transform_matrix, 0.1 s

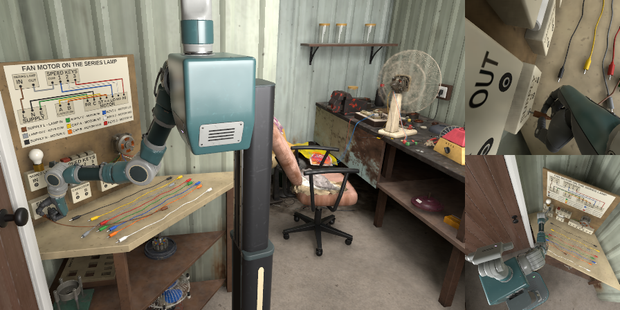R 560 -479 856, 79 -5 -61, -58 -38 -72, 1, tips 18 35 106, 19 56 108, 6 45 63, -10 43 56, -22 41 51. Base. Camera 248 788 1520, -32 -88 -35, -94 34 0
matrix: 0.200 -0.582 0.788 0.560 -0.922 -0.383 -0.049 -0.479 0.331 -0.717 -0.614 0.856; gripper: 0.001; thumb: 0.018 0.035 0.106; index: 0.019 0.056 0.108; middle: 0.006 0.045 0.063; ring: -0.010 0.043 0.056; little: -0.022 0.041 0.051
base: 0.000 0.000 0.000

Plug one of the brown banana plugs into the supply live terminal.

matrix: 0.199 -0.582 0.788 0.561 -0.922 -0.383 -0.050 -0.480 0.331 -0.717 -0.613 0.857; gripper: 0.000; thumb: 0.019 0.044 0.101; index: 0.021 0.047 0.103; ring: -0.010 0.044 0.055; little: -0.021 0.041 0.051
